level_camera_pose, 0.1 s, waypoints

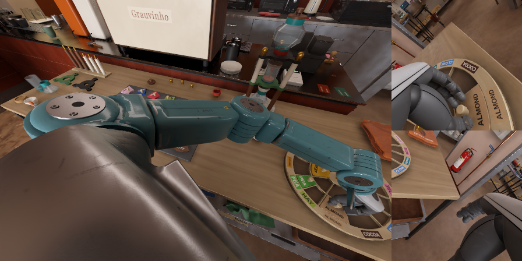R 490 321 -274, 0 100 0, 95 0 31, 96, tips 15 -12 123, 21 106 124, 4 106 125. L 467 483 73, 0 100 0, -95 0 31, 25, tips 15 -27 124, 24 -67 125, 6 -67 125. Base. Head 52 52. Camera 523, 0 78 62, 100 0 0
R623580182500600500595500531096t500500500i500500500m500500500 L617621268500600500405500531025t500500500i500500500m500500500 B500500500 E500500

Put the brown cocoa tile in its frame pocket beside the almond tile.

L617620268500600500405500530025t499500500m501499500 E499500
